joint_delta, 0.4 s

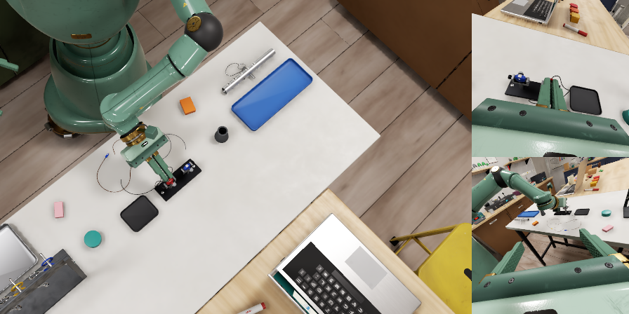R joints 33 37 4 130 -108 89 -44, 440 -151 187, 28 92 -26, 94 -32 -10, 110. L joints 119 21 -126 97 -163 103 91, 651 224 72, 67 53 -52, 62 -79 0, 4. Torso joints 248. Camera 1118 216 1510, -33 13 -94, 10 99 10

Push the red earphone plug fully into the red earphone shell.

L498501503497505497496518
